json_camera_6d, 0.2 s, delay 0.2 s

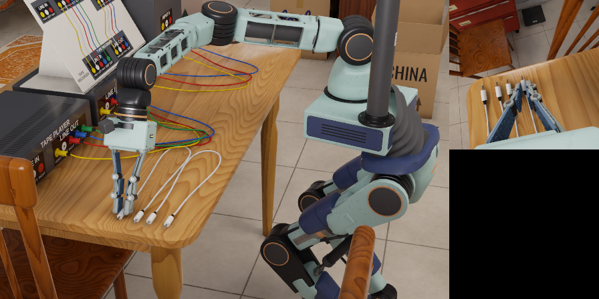R -216 117 1459, -11 99 7, -96 -12 26, 11. Base. Camera 1571, -1 -88 -47
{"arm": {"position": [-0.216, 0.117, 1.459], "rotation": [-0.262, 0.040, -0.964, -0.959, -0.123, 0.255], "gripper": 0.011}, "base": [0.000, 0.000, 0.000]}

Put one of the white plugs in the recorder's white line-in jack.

{"arm": {"position": [-0.216, 0.072, 1.451], "rotation": [-0.321, 0.033, -0.947, -0.938, -0.153, 0.312], "gripper": 0.000}, "base": [0.000, 0.000, 0.000]}
